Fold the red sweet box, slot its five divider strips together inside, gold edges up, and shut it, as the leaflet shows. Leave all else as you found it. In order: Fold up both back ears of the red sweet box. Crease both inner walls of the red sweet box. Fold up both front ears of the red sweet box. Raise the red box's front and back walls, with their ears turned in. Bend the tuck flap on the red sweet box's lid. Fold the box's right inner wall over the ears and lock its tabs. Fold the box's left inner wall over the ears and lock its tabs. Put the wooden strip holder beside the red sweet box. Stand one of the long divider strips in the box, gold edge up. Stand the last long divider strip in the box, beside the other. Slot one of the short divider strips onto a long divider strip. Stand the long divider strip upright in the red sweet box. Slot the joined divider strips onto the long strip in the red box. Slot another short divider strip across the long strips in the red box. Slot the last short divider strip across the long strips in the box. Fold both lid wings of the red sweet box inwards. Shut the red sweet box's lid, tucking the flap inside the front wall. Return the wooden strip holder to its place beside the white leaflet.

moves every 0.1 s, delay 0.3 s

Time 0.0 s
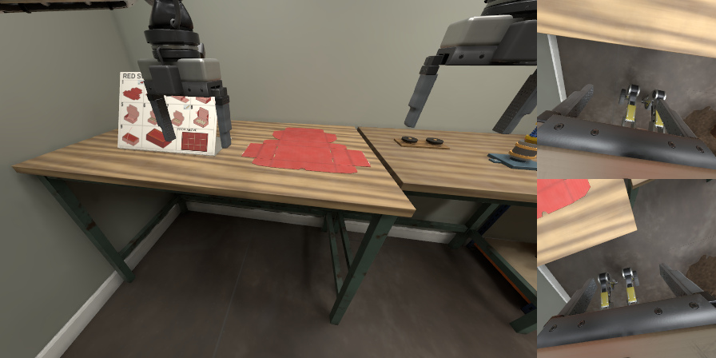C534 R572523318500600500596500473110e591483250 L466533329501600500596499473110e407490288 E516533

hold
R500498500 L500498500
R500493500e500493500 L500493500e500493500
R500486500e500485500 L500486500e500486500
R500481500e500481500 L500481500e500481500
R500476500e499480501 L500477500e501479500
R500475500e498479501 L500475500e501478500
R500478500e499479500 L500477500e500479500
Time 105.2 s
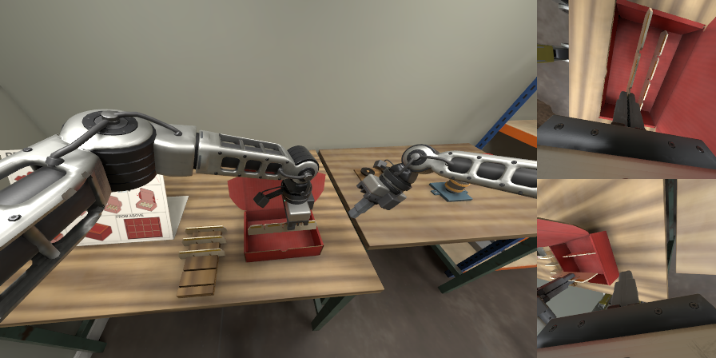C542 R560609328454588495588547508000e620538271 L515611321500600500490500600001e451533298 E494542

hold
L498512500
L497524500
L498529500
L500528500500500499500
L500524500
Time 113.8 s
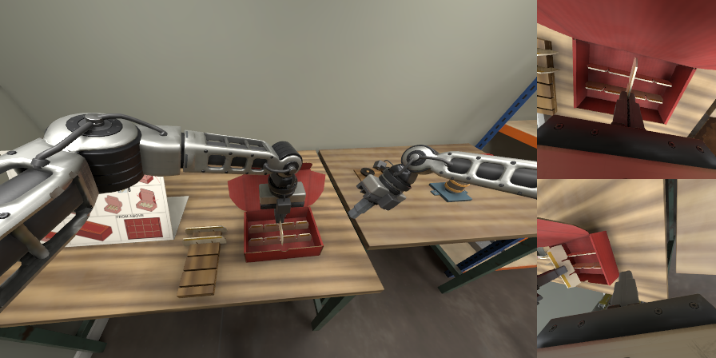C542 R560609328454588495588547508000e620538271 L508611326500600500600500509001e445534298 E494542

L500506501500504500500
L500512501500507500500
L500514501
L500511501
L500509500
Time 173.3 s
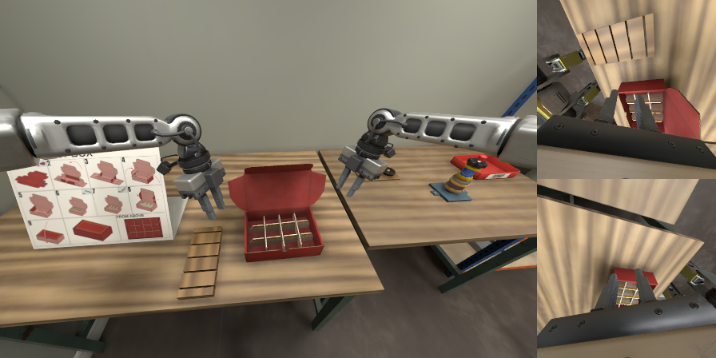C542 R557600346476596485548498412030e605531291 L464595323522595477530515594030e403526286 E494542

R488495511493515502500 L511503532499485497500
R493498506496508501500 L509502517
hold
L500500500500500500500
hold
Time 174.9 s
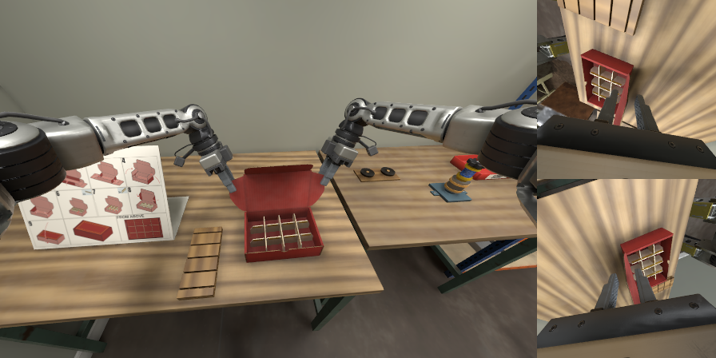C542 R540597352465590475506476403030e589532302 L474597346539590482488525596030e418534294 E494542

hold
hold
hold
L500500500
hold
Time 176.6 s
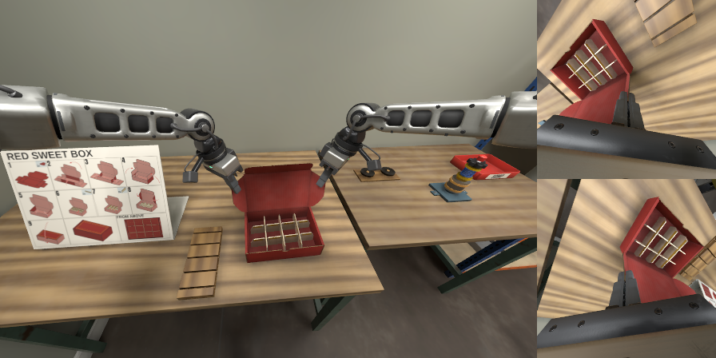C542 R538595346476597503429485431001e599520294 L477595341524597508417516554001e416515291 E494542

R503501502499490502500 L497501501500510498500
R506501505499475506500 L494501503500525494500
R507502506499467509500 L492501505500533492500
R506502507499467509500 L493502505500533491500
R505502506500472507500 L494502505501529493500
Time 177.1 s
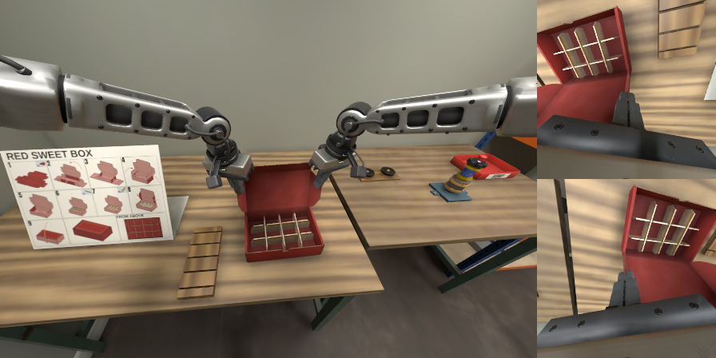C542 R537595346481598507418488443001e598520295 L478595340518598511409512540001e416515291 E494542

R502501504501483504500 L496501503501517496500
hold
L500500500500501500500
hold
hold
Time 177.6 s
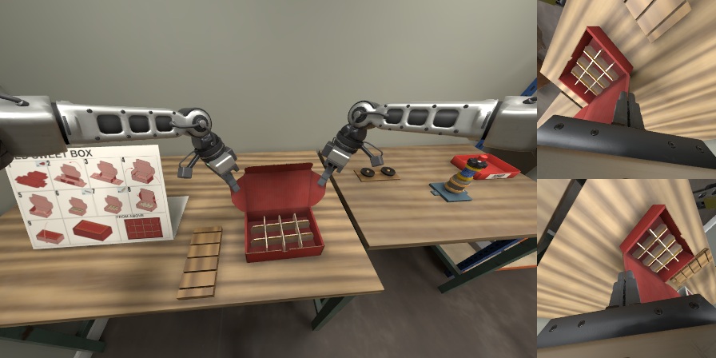C542 R539596348469595493455479413001e598526295 L475595342532595500439521577001e412524291 E494542

hold
hold
L501500499
hold
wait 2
R500500500500500500523 L500500500500500500523
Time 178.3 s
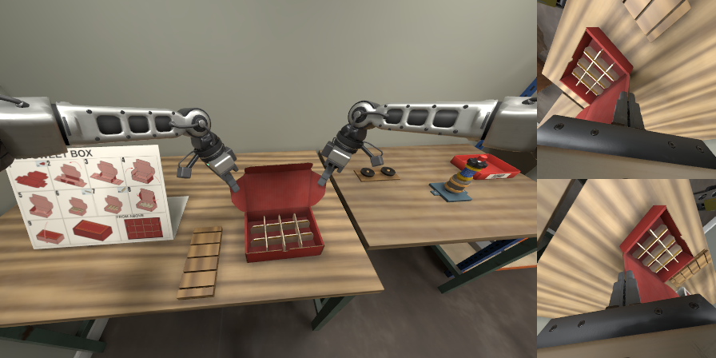C542 R540596348469595494455479413001e598526295 L476595342532595500439521577001e412524291 E494542

hold
hold
hold
R504500498 L496500497
R512499494 L489499492
R519497491 L483497487
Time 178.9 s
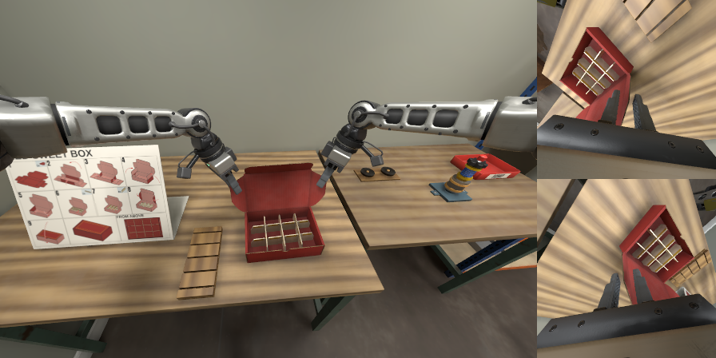C542 R539596348469595494455479413024e598526295 L476595342532595500439521577024e411524291 E494542

R523496489e517496485 L480496485
R518498493500497502534 L484499490500502499534
R508502501500493505500 L492502500501507496500
R500507509501488509500 L499506509502512491500
R497508515501483513500 L501509515503517487500
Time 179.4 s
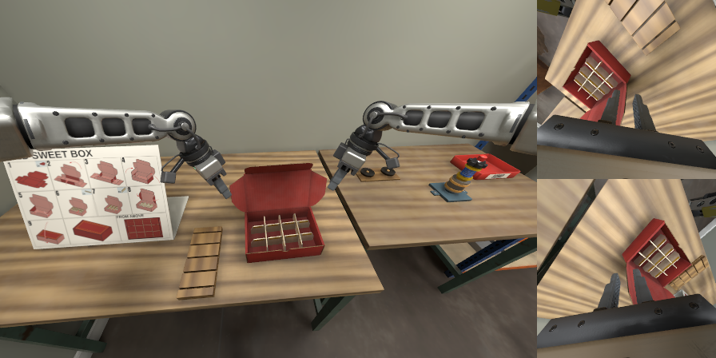C542 R548594344468595494455479413024e604525291 L468594337533595500440521577029e404522287 E494542

R496509516501480514500 L500510516504520486500
R496510516501479515500 L500509516504522485500
R497509514502481514500 L501508514504519487500
R498507511502485511500 L501507511503514490500
R499503507501491506500 L500504507502509493500
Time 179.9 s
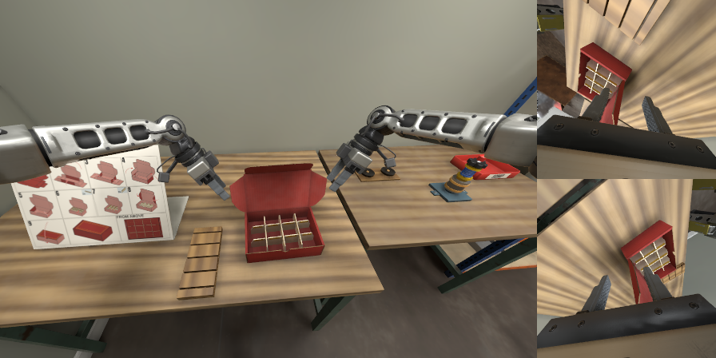C542 R547599351451585481492474404058e599534296 L467598344552585491474526593058e404536287 E494542

R500501503500496502500 L500501503501504497500
L500500500
hold
hold
hold
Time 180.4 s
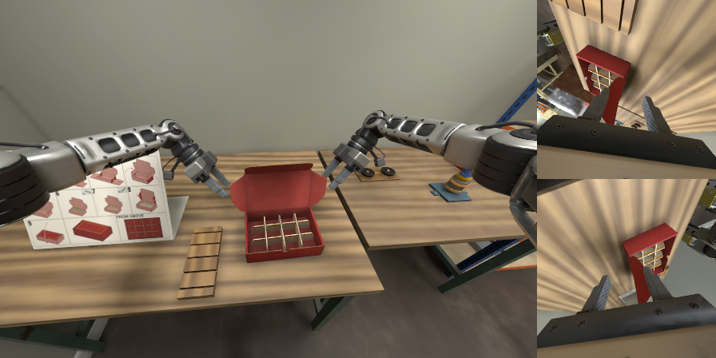C542 R547601354445579474510475404058e591539300 L467600347559579485491525596058e409541289 E494542

hold
L499500501
hold
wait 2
R495500500499500500500 L505500500499500500500
R491500499498499500500 L510500500498499500500
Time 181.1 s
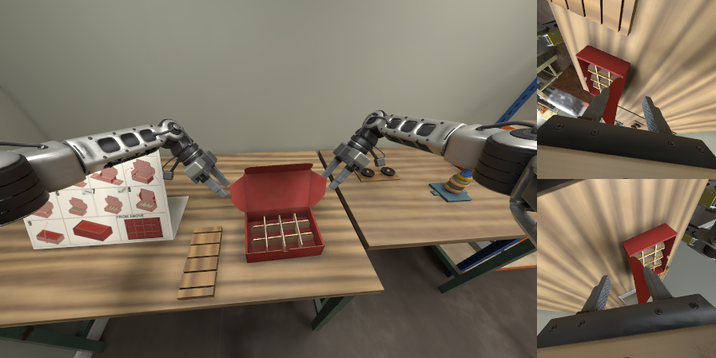C542 R547601354445579474509475404058e591539300 L467600347559579485490525596058e409541289 E494542

R490500496 L511500496
R491498492 L509498493
R491497491 L510497492
R490498491 L512497493
R490498492 L513498494
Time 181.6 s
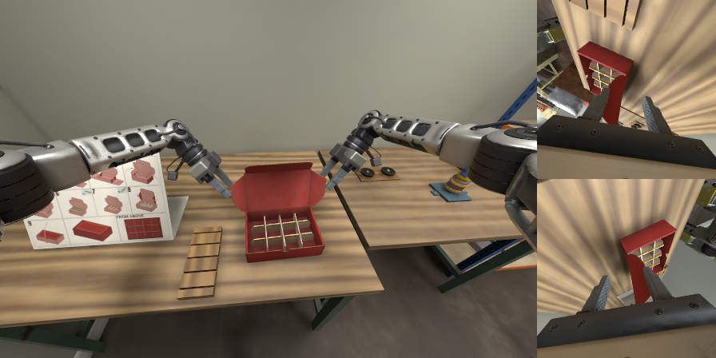C542 R543600353445579472510473404058e591539300 L471600345559579484490527596058e410541290 E494542

R489499493 L513499496e502496501
R488499495 L513499498e505496503
R487499497 L514499499
R485500499 L515500501
R485501500500500500488 L515501503500500500488
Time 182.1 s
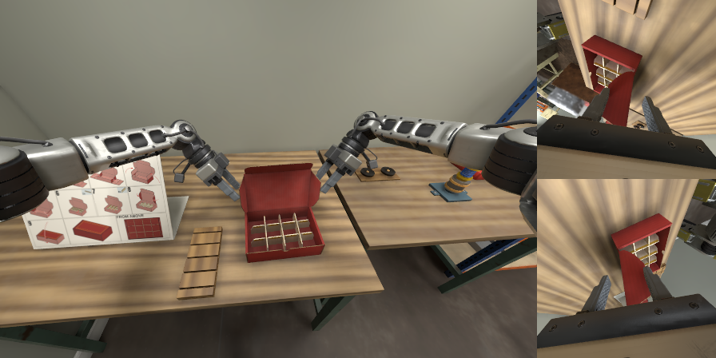C542 R537599349445579472510474404058e594538299 L478599343559579485490526596058e410539290 E494542

R486501500 L514501503
R487500499500500500477 L513500502500500500477
R487500499e493497505 L512500503
R488500501500500500484 L512500504500500499484
R492501504 L507501505
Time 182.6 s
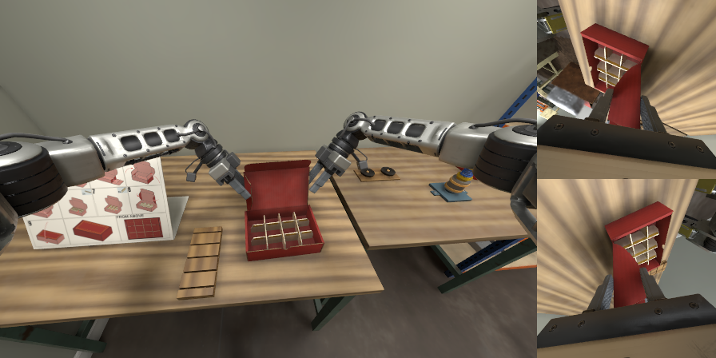C542 R530599348446579472510473404030e591538301 L485599344559579484490527596030e416540293 E494542

R497502505500500501493 L502501505500500500493
R499501504 L500501504
R500501503 L500501502
hold
R500501500500501500524 L500500500500500500524
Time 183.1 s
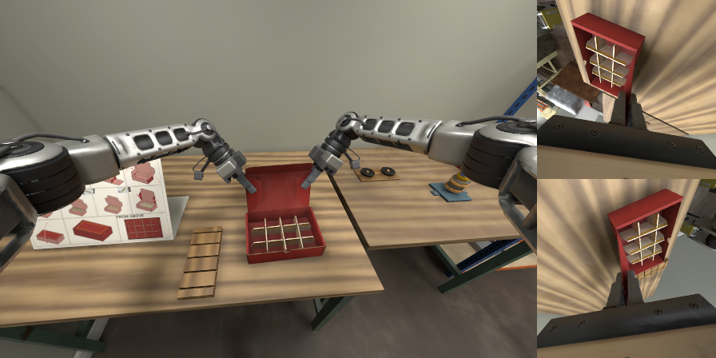C542 R526600350445579472511473404006e587538302 L489600346559579484490527596006e420541294 E494542

R500500497 L500500496
R501498492500501500538 L501498492500499500540
R503496488 L500496487500499500540
R506496487500500500504 L498495486500500500540
R512497492 L491497490500501500540
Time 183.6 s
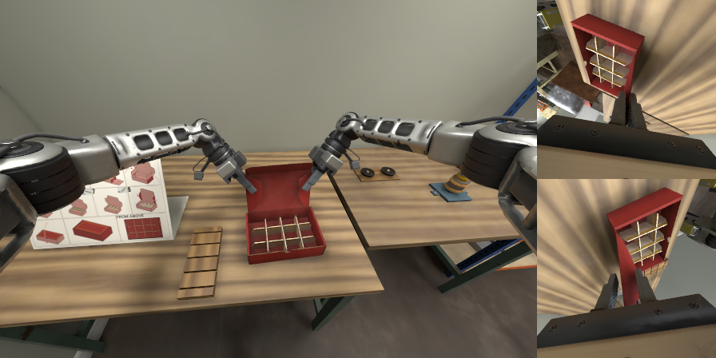C542 R526600348445579472510473404060e589538302 L489599344559579484490527596006e418540293 E494542

R518499498 L483499495500500500540
R523500502 L476500497500500500525
R528501504 L472501498
R529501504 L471501498
R526500504 L473501498
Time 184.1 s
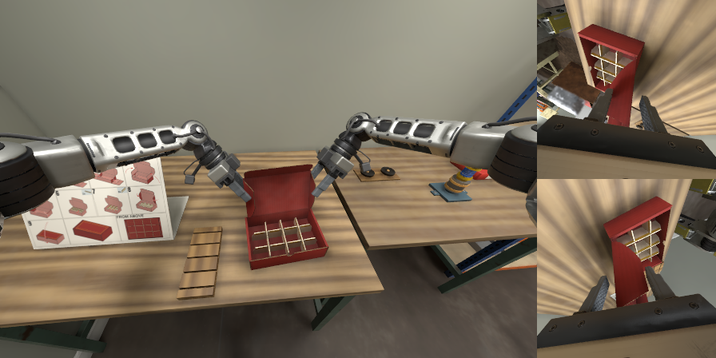C542 R533598345445579472510473404064e594537298 L483598340559579485489527596062e412539291 E494542

R516500503 L484500499
L495500500
hold
hold
hold
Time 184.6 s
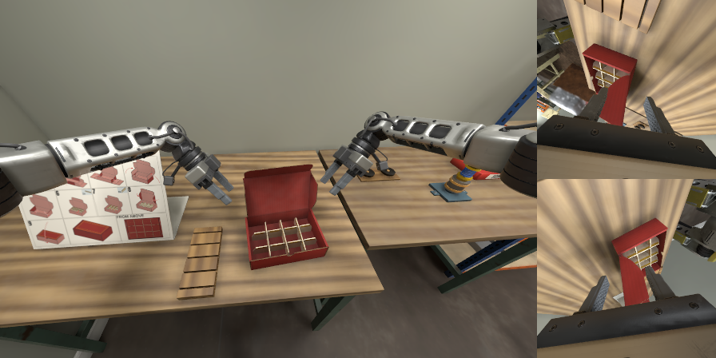C542 R545599347445579472510473404064e598537296 L471598339559579484490527596064e404539287 E494542

hold
hold
R499499500
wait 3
R497489508504500498500 L503506492501499499506e493498495
R494478517509500495500 L506513482503499499500
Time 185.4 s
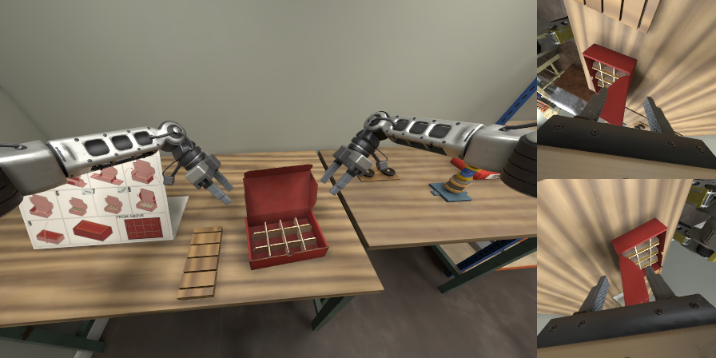C542 R545598347445579472510473404064e598537296 L471598339559579484490527596064e404539287 E494542

R492473524519501489500 L510521473508498499500
R493472528528501485478e505469496 L515527468512496498500
R491471529531501483500 L519530467514496498500
R487472527532502482500 L519529469514496498500
R478474521532502482500 L517523474511497498500
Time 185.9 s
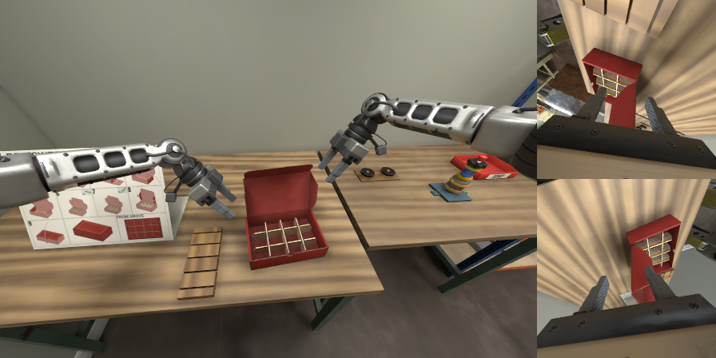C542 R542588357458591495508499400052e598528296 L476607328561579495487516598070e396540281 E494542

R469475513530501483500 L513514481506498498500
R457478501524500487500 L507507490
R447483490516501491500
R442489481508501496500e459482514 L500501500500500500500
R443494476
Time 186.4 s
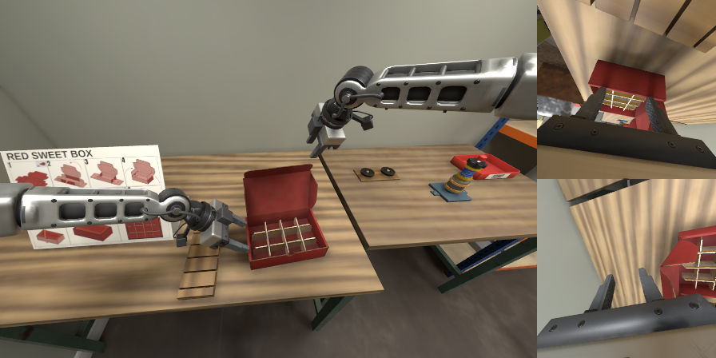C542 R527574365487587547514549414042e591512297 L484618316563577511482500598070e393542278 E494542

R455497477
R468499483500500500500
R484501491
hold
R500500500
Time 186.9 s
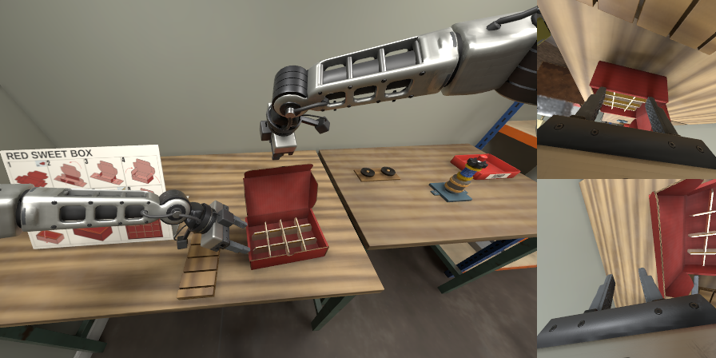C542 R501570354490584554515555418042e572506303 L484618316563577511482500598070e393542278 E494542

hold
R500500499
R501503495
R502506491
R503507490
R503505489
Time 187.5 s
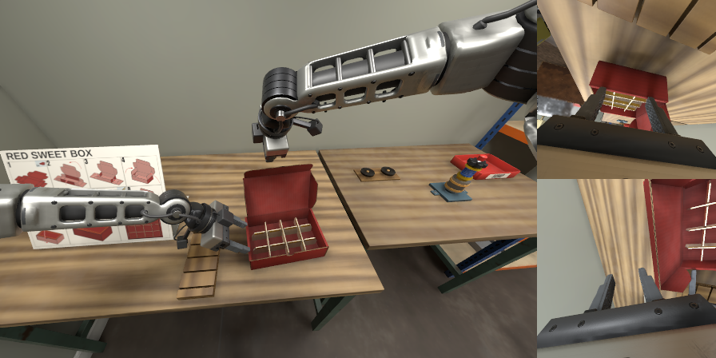C542 R499570353490584554515554417042e572506303 L484618316563577511482500598070e393542278 E494542

R504503478
R506502465
R508506457e507491494
R508511455e504494496
R508518457
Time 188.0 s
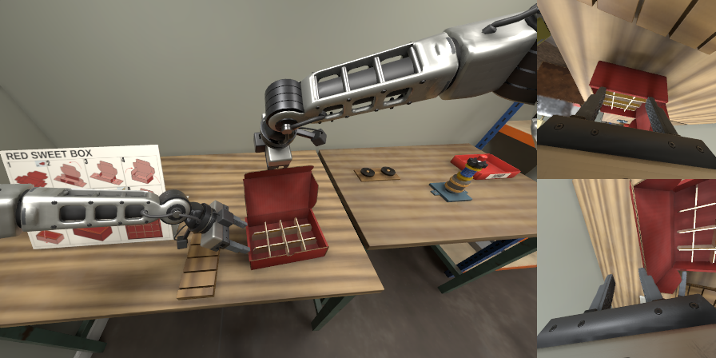C542 R501573344490584554515555417042e575505302 L484618316563577511482501598070e393542278 E494542

R507523459
R507528462 L500503500
R506533466 L500506500
R505534473e484519510 L500509500
R503532481 L500509500
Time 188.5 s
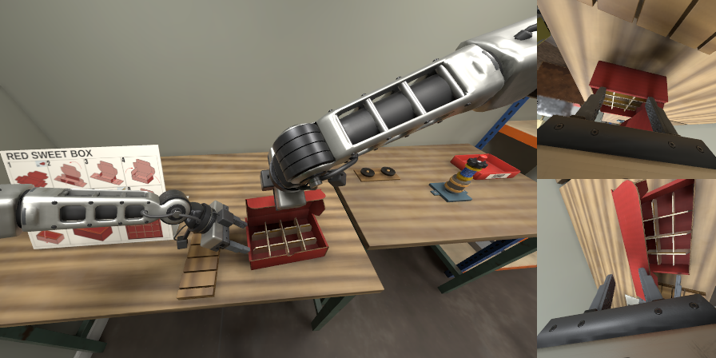C542 R505581320490584554515555418042e575507303 L484618316563577511482500598070e393542278 E494542

R502520490 L500507500
hold
R500501501
hold
hold
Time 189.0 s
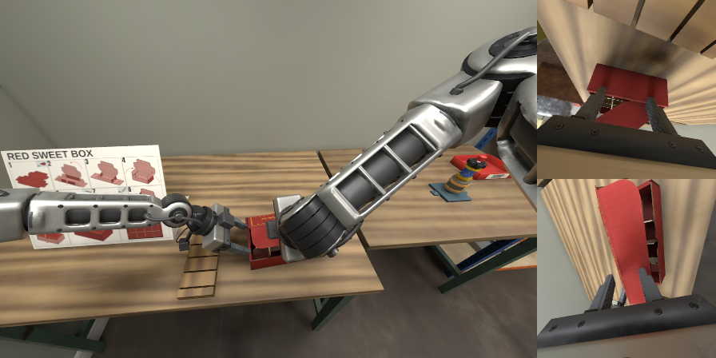C542 R507596310490584554515555418042e570515307 L484620317564576512482500598070e394544279 E494542

hold
R500501502
R500501503
hold
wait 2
R501513501 L499507500
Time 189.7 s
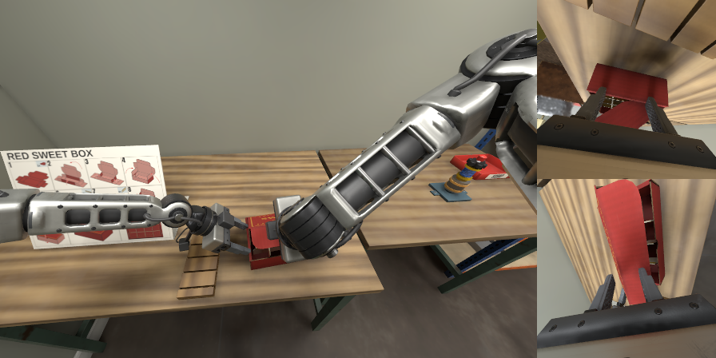C542 R507596310490584554515555417042e570515307 L484620317564576512482500598070e394544278 E494542

R501524501 L499508500
R501526503
R500522505
R499518507
R499516508e496507502
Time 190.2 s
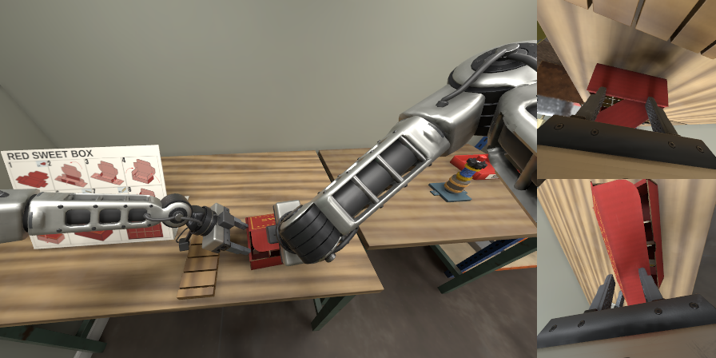C542 R507602310490584554515554417042e569521309 L484620317564576512482500598070e394544278 E494542

R499514507
R499512505499500500500
R499511503495500499500
R500510501491500498500
R501508500488500498500
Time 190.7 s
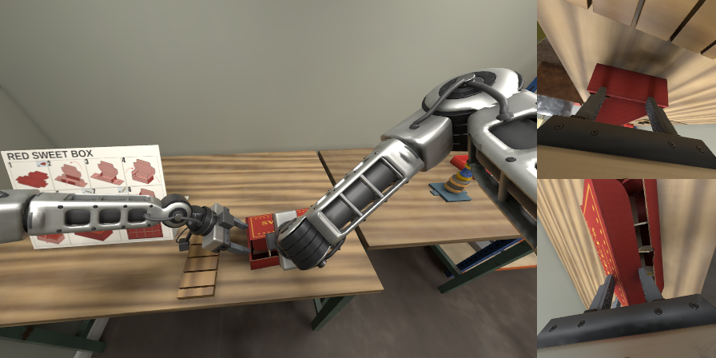C542 R507611313490584553515554417042e567526310 L484620317564576512482500598070e394544278 E494542

R501506497487500498509
R502507489
R503508483497500500500
R503511485
R501512491
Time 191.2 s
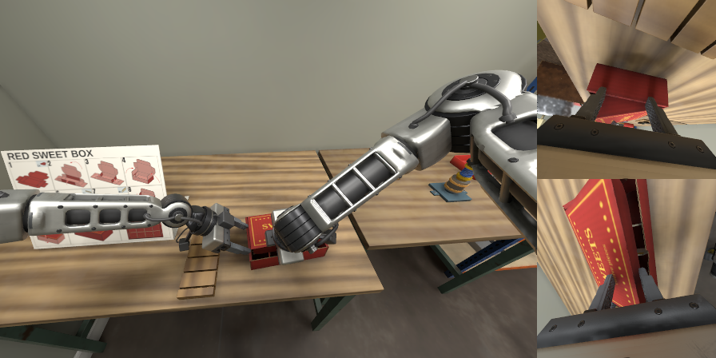C542 R507615311493592538516539409052e568526309 L484620317564576512482500598070e394544278 E494542

R501512495e493507501
R501511498
R500509500
R500507500
R500504500
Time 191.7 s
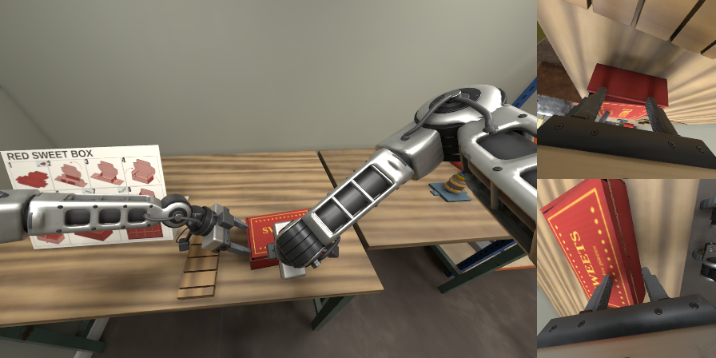C542 R508621305493593537516538409052e567530310 L484620317564576512482500598070e394544278 E494542

hold
R500501501
hold
R500500501 L499507500
R500497501 L497501499
R500493500 L494491499
R500486499 L488476498
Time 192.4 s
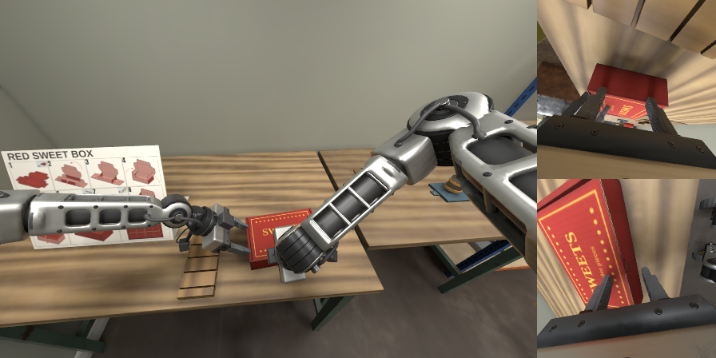C542 R508623305493593537516538409052e566532310 L484620317564576512482500598070e394544278 E494542

R500481497 L479465495500500500540e479477482
R498477497499502500500 L468465487
R495477497499505500540 L461469479
R486480499498512502540 L459470476500501503500
R477485500496519504538e479496502 L458470476499501506500
